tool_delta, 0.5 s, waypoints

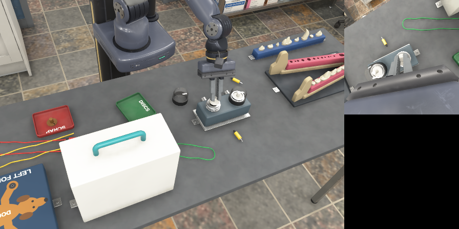R 205 781 707, 10 88 -46, -97 -1 -23, 11. Camera 1756, 6 78 62, 100 -8 0

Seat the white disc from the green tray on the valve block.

R495499510500500500492
